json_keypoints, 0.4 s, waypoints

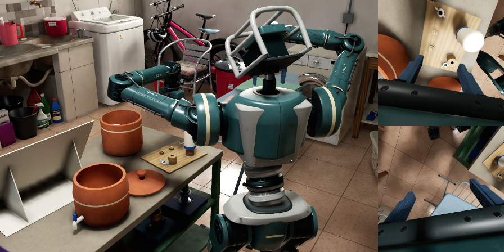R 332 -119 360, 0 0 -100, 0 100 0, 110. L 417 277 196, -1 2 -100, -77 -63 0, 70. Base. Camera -1153 465 865, 90 -15 -41, -16 -99 0
{"right": {"points": [331.6, -119.4, 479.5, 331.6, -184.2, 359.4, 331.7, -54.2, 359.6]}, "left": {"points": [418.8, 275.0, 315.7, 382.8, 248.6, 195.6, 452.1, 305.5, 195.8]}, "base": [0.0, 0.0, 0.000]}

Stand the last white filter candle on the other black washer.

{"left": {"points": [398.1, 199.2, 294.6, 360.8, 173.2, 174.8, 432.2, 227.4, 174.4]}, "base": [0.0, -0.1, 0.000]}
